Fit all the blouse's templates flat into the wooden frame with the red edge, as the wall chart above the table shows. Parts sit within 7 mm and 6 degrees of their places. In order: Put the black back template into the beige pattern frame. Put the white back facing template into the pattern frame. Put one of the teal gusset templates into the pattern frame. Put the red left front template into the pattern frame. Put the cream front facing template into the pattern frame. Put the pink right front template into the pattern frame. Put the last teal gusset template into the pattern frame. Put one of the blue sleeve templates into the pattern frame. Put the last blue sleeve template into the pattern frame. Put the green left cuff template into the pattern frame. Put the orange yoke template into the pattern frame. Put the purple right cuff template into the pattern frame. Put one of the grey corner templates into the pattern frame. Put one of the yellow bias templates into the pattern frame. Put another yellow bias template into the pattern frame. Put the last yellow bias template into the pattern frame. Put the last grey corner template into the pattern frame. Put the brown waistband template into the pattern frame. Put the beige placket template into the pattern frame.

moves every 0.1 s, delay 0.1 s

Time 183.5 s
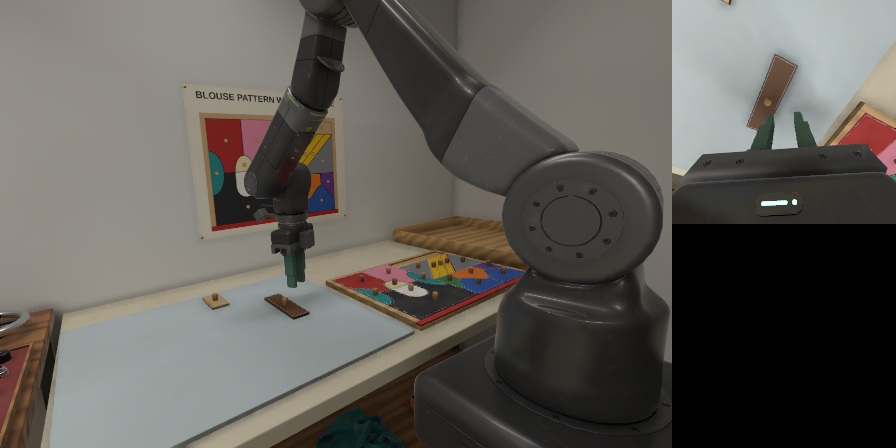C510 R471572435500600500539500592028e502442386

R491506494
R497503498
R500500499500500501500
hold
hold
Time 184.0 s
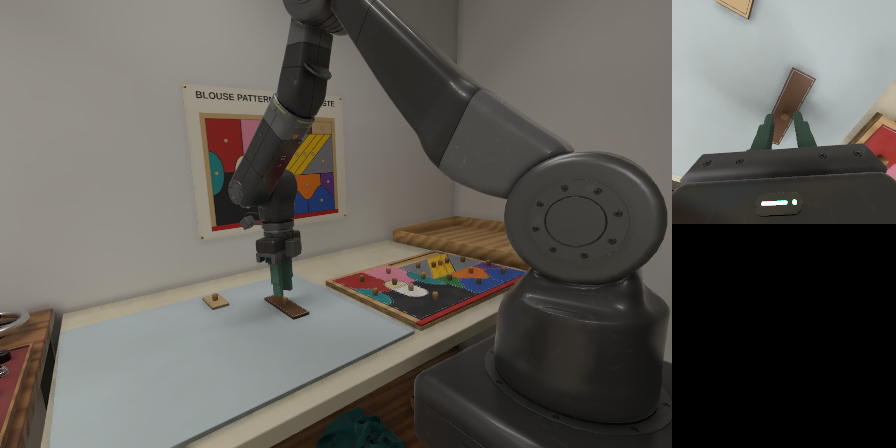C510 R467574433500600500540500592028e500443385

R501500500
hold
R502500501
R503500501
hold
hold
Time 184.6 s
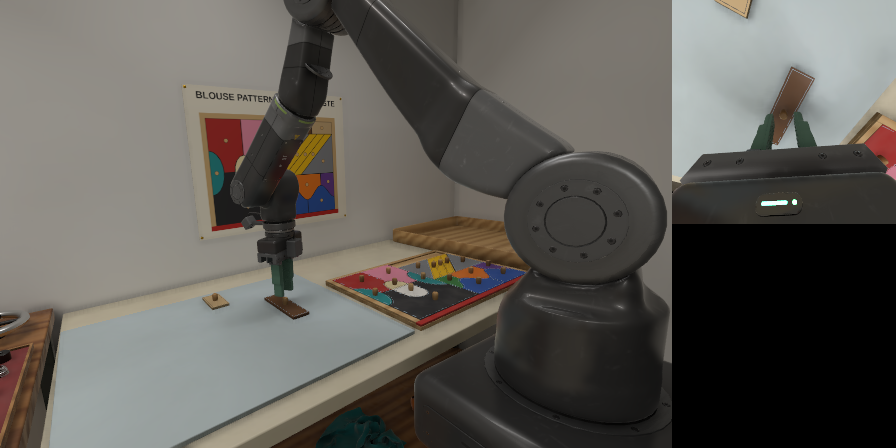C510 R468574434500600500540500592028e500443385

R502507500
R503514500
R503514500
R501509499
R501505499
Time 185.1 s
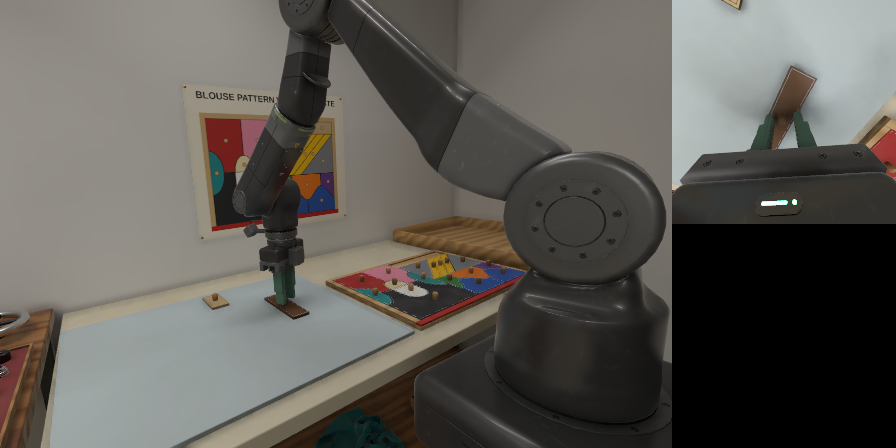C510 R468580434500600500540500592028e498446388

hold
hold
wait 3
R500498499
hold
hold
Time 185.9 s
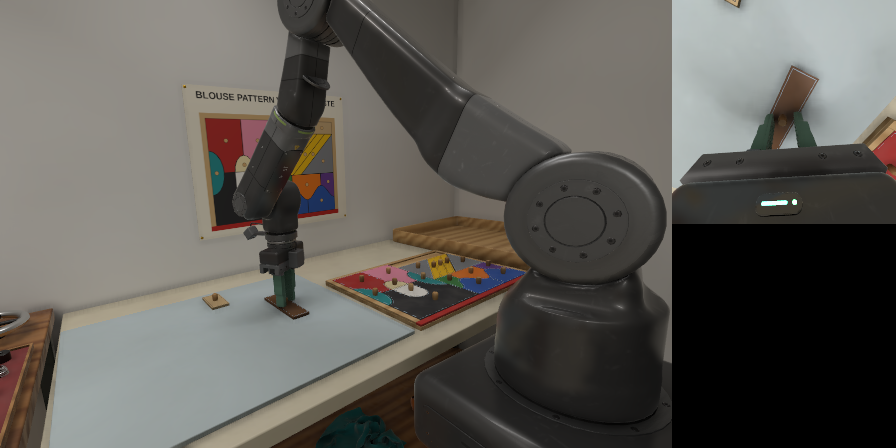C510 R468580433500600500540500592028e498447387

hold
R501500500500500500472
hold
hold
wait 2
R501499499
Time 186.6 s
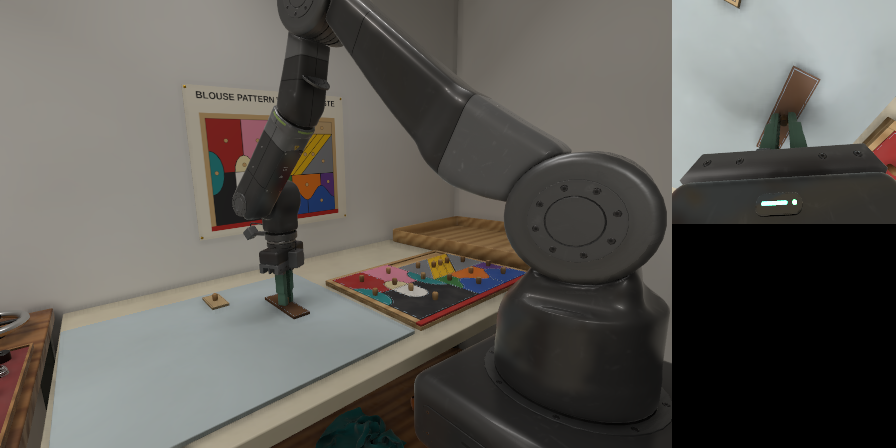C510 R468580434500600500540500592012e497447388

R501493499
R501481499
R505475503500502500500
R512478510500506500500
R521484518500512500500
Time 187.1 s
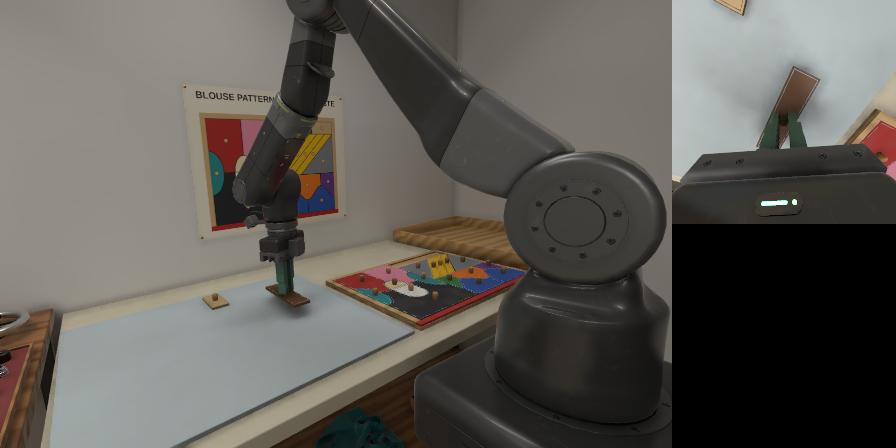C510 R470572435500600500544500590012e502442386

R529488526500516500500
R538492533500520500500
R545496539500525500500
R548498542500527500500
R549500543500527500500
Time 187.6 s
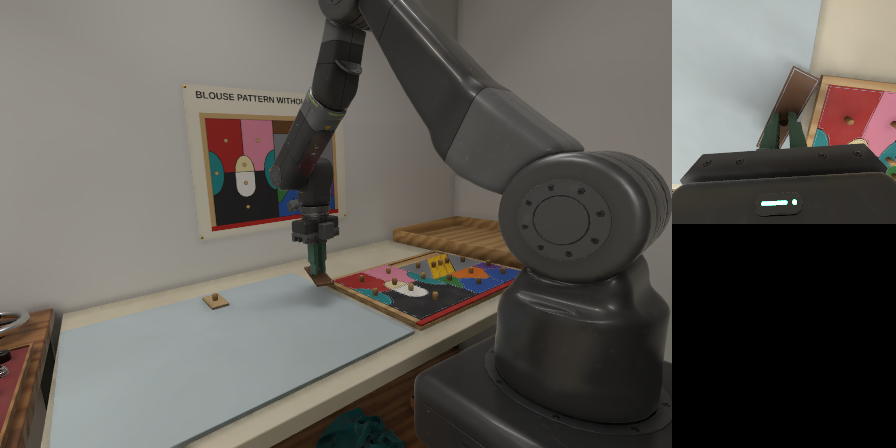C510 R491568453500600500576501565012e514441396

R550500543500527500500
R550499543500528499500
R549499543501527499500
R549500542501527500500
R549499542500527500500
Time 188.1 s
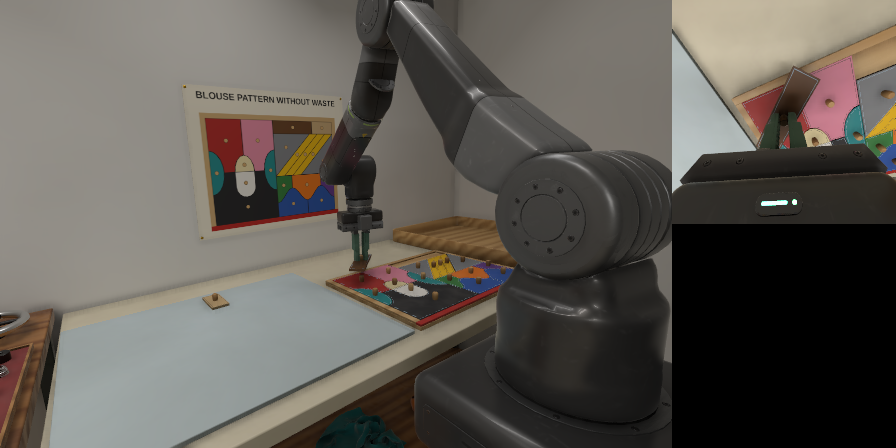C510 R519569476500600500598501520012e529446410

R549499543500527499500
R547499542501527499500
R545499539501526500500
R540502534501522500500
R532507528500518500500
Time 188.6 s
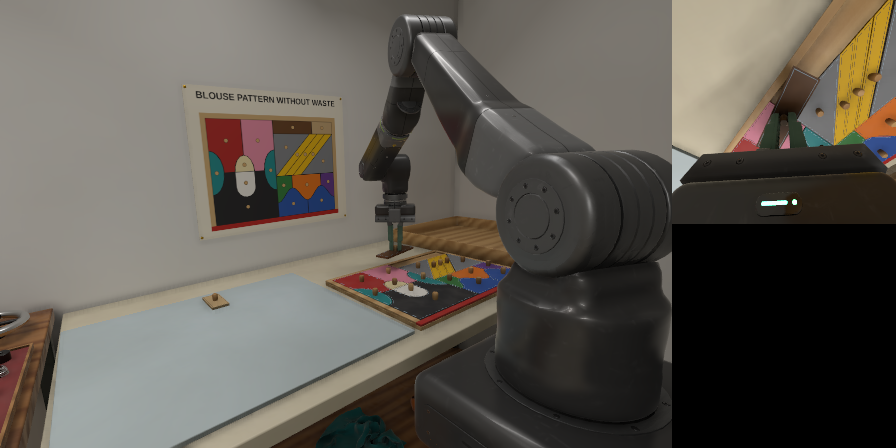C510 R544569497500600500596500472012e543456422

R523510520500513500500
R514511512501508499500
R507508505501504499500
R502503501
hold
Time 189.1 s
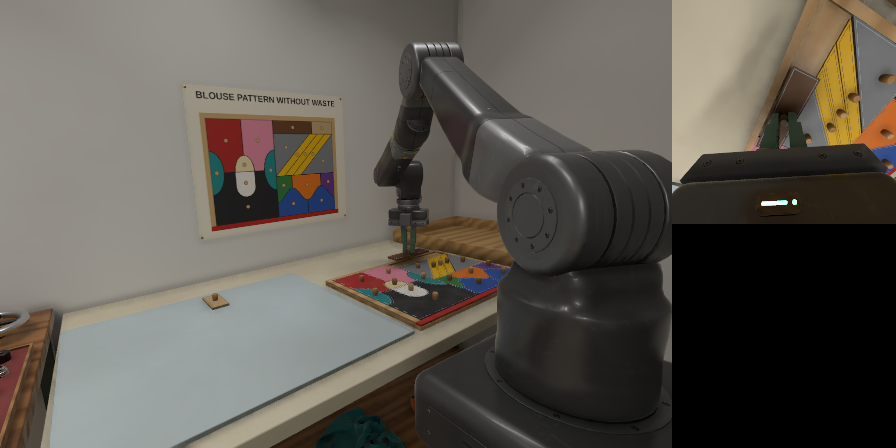C510 R552574504500600500591500458012e546463427

R500499499
hold
R500502499
R500508499499500500500
R500511499
R500511499
R499508499
